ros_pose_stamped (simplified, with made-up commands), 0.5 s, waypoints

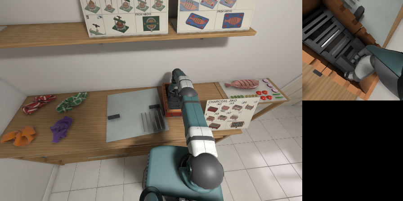R 732 22 108, 13 -59 -80, -9 79 -60, 22, tips 15 22 124, 16 72 125, 6 45 63. Base. Head 7 55. Camera 12 182 953, 57 7 -82, 12 -99 0
pose: {position: {x: 0.7321, y: 0.0224, z: 0.1077}, orientation: {x: -0.064, y: 0.945, z: -0.316, w: 0.047}}
gripper: {position: 0.0215}
thumb: {thumb_x: 0.0151, thumb_y: 0.0216, thumb_z: 0.1241}
index: {index_x: 0.0161, index_y: 0.0717, index_z: 0.1251}
middle: {middle_x: 0.0064, middle_y: 0.0446, middle_z: 0.0629}
base: {forward: 0.0000, left: 0.0000, turn_left: 0.000}
head: {pan: 0.120, tilt: 0.961}

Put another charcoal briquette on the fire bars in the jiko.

pose: {position: {x: 0.7319, y: 0.0236, z: 0.1614}, orientation: {x: -0.064, y: 0.945, z: -0.316, w: 0.047}}
gripper: {position: 0.0246}
thumb: {thumb_x: 0.0151, thumb_y: 0.0199, thumb_z: 0.1240}
index: {index_x: 0.0164, index_y: 0.0744, index_z: 0.1253}
middle: {middle_x: 0.0064, middle_y: 0.0436, middle_z: 0.0659}
